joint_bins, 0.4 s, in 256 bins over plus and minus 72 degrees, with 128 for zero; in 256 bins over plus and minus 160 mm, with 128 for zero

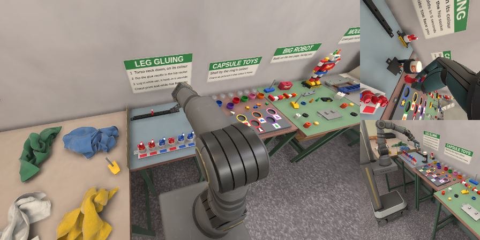R joints -94 9 -94 115 -40 42 35, 465 -77 981, -14 -45 -88, 95 -30 0, 1, tips 13 29 105, 14 48 106, 6 36 57. Torso joints 471. Base. Head -15 48. Camera 15 138 1442, 65 -17 -74, -26 -97 0

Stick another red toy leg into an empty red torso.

149 138 141 124 138 143 140 0 128 128 128 128 128 128 128 128 128 128 128 128 128 128 128
